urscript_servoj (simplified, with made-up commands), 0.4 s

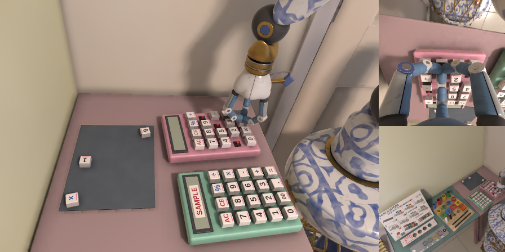R joints 0 8 -31 138 7 35 -103, 312 -141 47, -1 0 -100, 39 92 0, 0, tips 0 -9 133, 7 4 134, -7 4 134. Torso joints 517. Base. Camera 561 385 505, -16 -73 -67, -99 11 11
servoj([-0.0061, 0.1478, -0.5417, 2.4164, 0.1277, 0.6131, -1.8062])
rq_move(254)
set_thumb([0.000, -0.009, 0.133])
set_index([0.007, 0.004, 0.134])
set_middle([-0.007, 0.004, 0.134])
set_torso([0.517])
set_base([0.000, 0.000, 0.0000])

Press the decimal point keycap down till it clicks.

servoj([0.0036, 0.1631, -0.5372, 2.4211, 0.1439, 0.5959, -1.8251])
rq_move(255)
set_thumb([0.000, -0.005, 0.131])
set_index([0.002, 0.001, 0.131])
set_middle([-0.002, 0.001, 0.131])
set_base([0.000, 0.000, -0.0004])
